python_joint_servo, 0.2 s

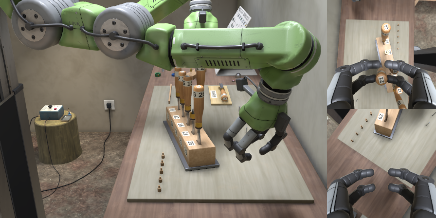R joints 14 37 37 19 142 137 81, 594 -268 142, -20 28 -94, 81 58 0, 27, tips 18 -22 131, 18 21 131, -18 21 130, -18 -22 131. L joints -13 -5 69 59 132 159 135, 502 17 244, 0 -34 -94, -100 -1 0, 7, tips 18 13 128, 18 -10 126, -18 -18 130, -18 18 130. Torso joints 805. Base. Camera 472 -992 535, -7 92 -38, 100 6 -3
right.servo_j([0.243, 0.641, 0.640, 0.332, 2.473, 2.390, 1.413])
right.gripper.move(0.027)
right.move_thumb(0.018, -0.022, 0.131)
right.move_index(0.018, 0.021, 0.131)
right.move_middle(-0.018, 0.021, 0.130)
right.move_ring(-0.018, -0.022, 0.131)
left.servo_j([-0.223, -0.084, 1.209, 1.029, 2.309, 2.771, 2.356])
left.gripper.move(0.007)
left.move_thumb(0.018, 0.013, 0.128)
left.move_index(0.018, -0.010, 0.126)
left.move_middle(-0.018, -0.018, 0.130)
left.move_ring(-0.018, 0.018, 0.130)
torso.move(0.805)
base.move(0.000, 0.000, 0.000)

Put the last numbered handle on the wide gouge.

right.servo_j([0.243, 0.640, 0.654, 0.326, 2.465, 2.402, 1.407])
right.move_middle(-0.018, 0.022, 0.131)
left.servo_j([-0.317, -0.084, 1.202, 1.048, 2.344, 2.716, 2.500])
left.move_middle(-0.018, -0.008, 0.126)
left.move_ring(-0.018, 0.008, 0.126)
torso.move(0.801)
